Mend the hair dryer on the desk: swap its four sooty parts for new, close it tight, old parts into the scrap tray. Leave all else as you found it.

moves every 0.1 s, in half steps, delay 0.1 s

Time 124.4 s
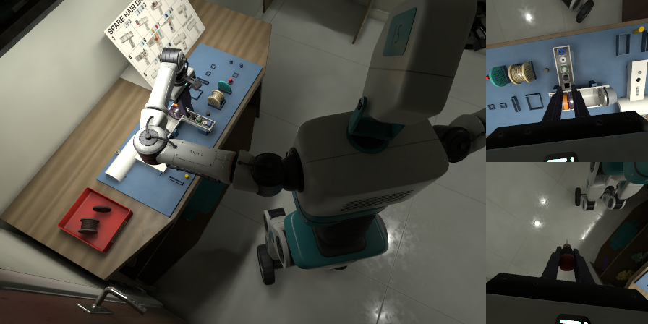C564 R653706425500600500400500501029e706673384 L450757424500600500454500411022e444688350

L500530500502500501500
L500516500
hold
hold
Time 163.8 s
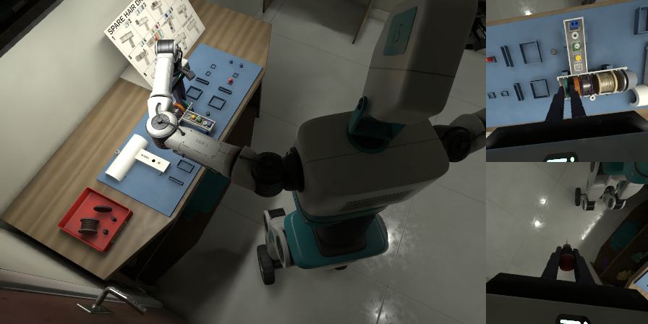C564 R653706425500600500400500501029e706673384 L443759438500600500455500411014e449691363

L503448502
L519430515
L540430530
L565454547
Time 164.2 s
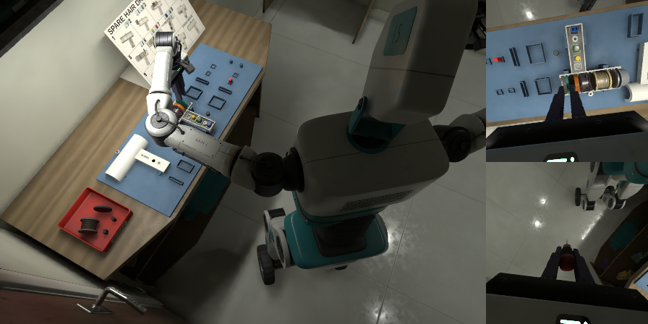C564 R653706425500600500400500501029e706673384 L446748441500600500455500411014e451686367

L585482560
L594498568
L594500571
L594500568
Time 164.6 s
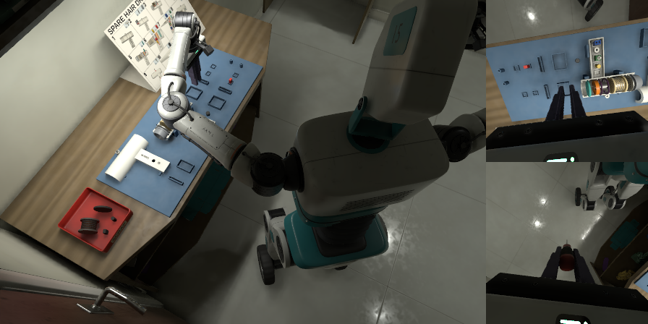C564 R653706425500600500400500501029e706673384 L464744454500600500455500411014e462685382

L592502567
L589508565
L579516558
L555528540
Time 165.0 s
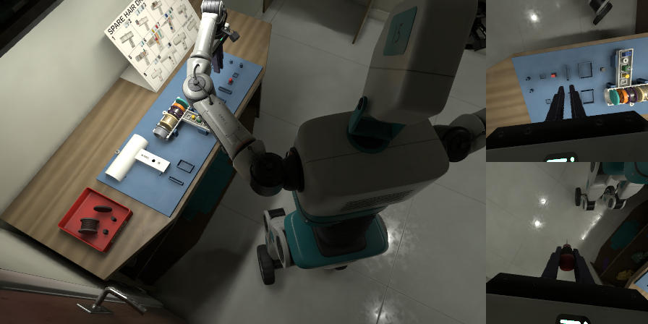C564 R653706425500600500400500501029e706673384 L484745468500600499455499411014e480685395

L530534523
L510524510
hold
hold
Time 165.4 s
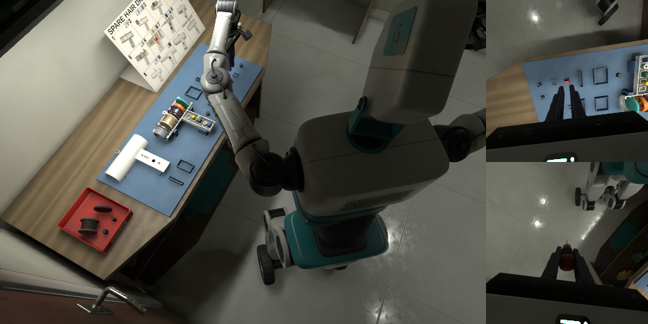C564 R653706425500600500400500501029e706673384 L490750473500600500455500411014e484687398

hold
hold
L500500500500500500512
hold
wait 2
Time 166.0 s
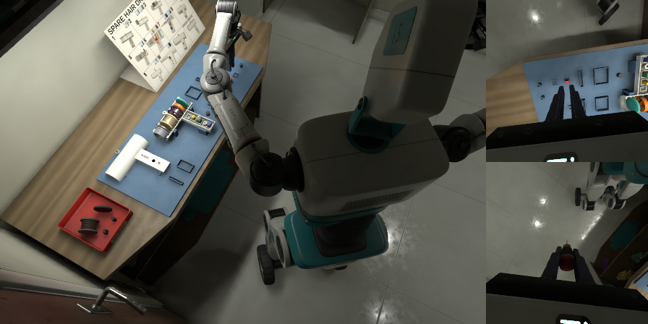C564 R653706425500600500400500501029e706673383 L490750473500600500455500411014e484687398

hold
hold
L500514500
L500538500
